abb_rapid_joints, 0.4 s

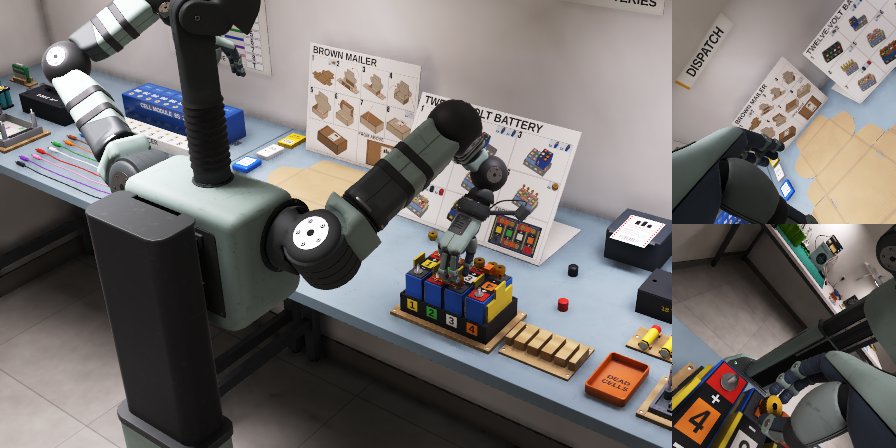R joints 121 17 29 84 68 -68 141, 420 -246 127, 0 0 -100, -99 13 0, 20, tips 13 23 104, 20 55 105, 5 57 105, -8 36 47. L joints 170 60 50 103 84 -19 -53, 435 358 401, 0 0 -100, -100 0 0, 81, tips 13 10 103, 18 -89 104, 3 -89 105, -11 -90 102. Torso joints 740. Base. Camera -822 -1018 1087, 66 57 -50, 63 -78 -6
T_ROB_R: MoveAbsJ [121.3,17.1,28.8,84.0,68.2,-67.9,141.3], vmax, fine, tool0;
T_ROB_R: g_MoveTo 19.7;
T_ROB_R: Set_thumb [12.9,23.4,104.1];
T_ROB_R: Set_index [20.0,54.6,105.1];
T_ROB_R: Set_middle [5.1,56.8,105.4];
T_ROB_R: Set_ring [-8.3,35.8,47.1];
T_ROB_L: MoveAbsJ [169.9,59.9,50.3,103.1,84.4,-19.2,-53.1], vmax, fine, tool0;
T_ROB_L: g_MoveTo 80.6;
T_ROB_L: Set_thumb [12.6,10.3,103.3];
T_ROB_L: Set_index [17.7,-89.0,104.3];
T_ROB_L: Set_middle [3.4,-89.5,105.3];
T_ROB_L: Set_ring [-10.5,-90.1,102.1];
Set_torso [740.2];
Set_base [0.0,0.0,0.0];

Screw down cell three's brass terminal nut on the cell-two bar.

T_ROB_R: MoveAbsJ [129.3,-0.6,20.5,98.8,59.5,-52.5,109.6], vmax, fine, tool0;
T_ROB_R: g_MoveTo 23.2;
T_ROB_R: Set_thumb [12.8,21.9,104.1];
T_ROB_R: Set_index [20.0,56.0,105.2];
T_ROB_R: Set_middle [5.2,58.7,105.4];
T_ROB_R: Set_ring [-8.2,35.1,47.7];
T_ROB_L: MoveAbsJ [170.0,59.9,50.4,103.2,84.5,-19.3,-53.0], vmax, fine, tool0;
Set_base [0.0,0.1,0.0];
